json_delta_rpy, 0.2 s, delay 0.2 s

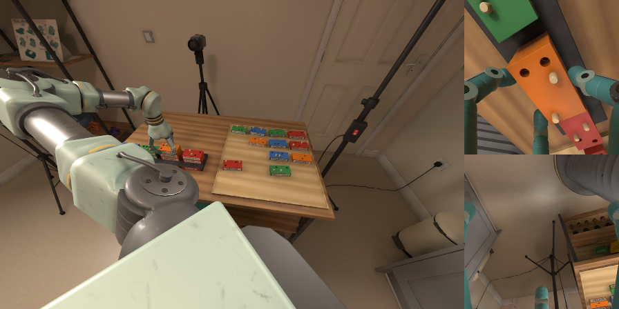R 312 -247 295, 0 0 -100, 0 100 0, 142, tips 0 -82 147, 71 41 147, -71 41 147. L 125 665 87, 1 0 -100, 69 73 1, 59, tips 0 40 147, 31 -19 146, -31 -19 147. Base. Head 55 45. Camera 69 68 576, 40 58 -71, 82 -57 0

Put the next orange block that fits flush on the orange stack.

{"left": {"position": {"x": 2.2, "y": -0.1, "z": 23.2}, "grip": 0.53, "thumb": {"thumb_x": 0.0, "thumb_y": 5.8, "thumb_z": 0.1}, "index": {"index_x": 5.9, "index_y": -3.7, "index_z": 0.2}, "middle": {"middle_x": -5.8, "middle_y": -3.8, "middle_z": 0.1}}}
